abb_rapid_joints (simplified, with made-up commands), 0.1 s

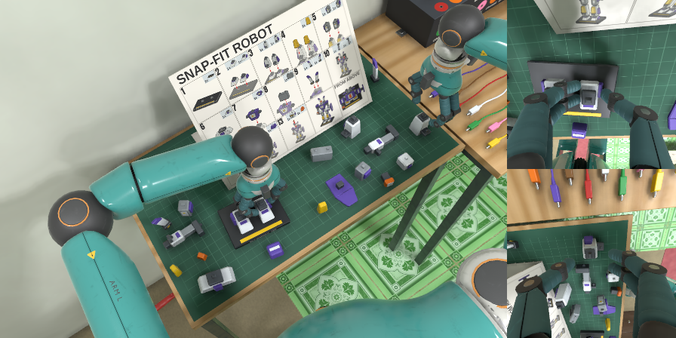R joints 107 98 -73 101 -76 89 20, 493 -400 90, 0 2 -100, -99 -17 0, 49, tips 0 -33 145, 12 32 147, -12 33 146. L joints 125 44 -86 105 -81 82 2, 451 10 32, 0 3 -100, 9 -100 -3, 27, tips 0 21 145, 12 -23 146, -12 -23 146. Torso joints 353. Base. Camera 64 62 898, 48 -6 -88, -34 -93 -12
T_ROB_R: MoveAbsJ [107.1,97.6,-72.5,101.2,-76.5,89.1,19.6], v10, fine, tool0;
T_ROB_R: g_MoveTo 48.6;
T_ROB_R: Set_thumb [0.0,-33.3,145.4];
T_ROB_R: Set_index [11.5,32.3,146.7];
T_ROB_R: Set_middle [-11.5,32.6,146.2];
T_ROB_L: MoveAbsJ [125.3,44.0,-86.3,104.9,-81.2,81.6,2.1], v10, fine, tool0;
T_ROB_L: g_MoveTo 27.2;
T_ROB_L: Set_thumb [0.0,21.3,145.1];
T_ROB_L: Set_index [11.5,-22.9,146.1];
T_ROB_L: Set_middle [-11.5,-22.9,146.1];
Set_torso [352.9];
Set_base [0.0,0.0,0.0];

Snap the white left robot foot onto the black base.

T_ROB_R: MoveAbsJ [107.1,97.5,-72.5,101.0,-76.5,89.1,19.5], v10, fine, tool0;
T_ROB_R: g_MoveTo 49.6;
T_ROB_R: Set_thumb [0.0,-33.5,145.4];
T_ROB_R: Set_index [11.5,32.7,147.2];
T_ROB_R: Set_middle [-11.5,33.1,146.7];
T_ROB_L: MoveAbsJ [124.5,43.7,-86.9,105.0,-82.1,80.9,2.3], v40, fine, tool0;
T_ROB_L: g_MoveTo 11.8;
T_ROB_L: Set_thumb [0.0,1.4,137.1];
T_ROB_L: Set_index [11.5,-6.9,141.1];
T_ROB_L: Set_middle [-11.5,-6.9,141.1];
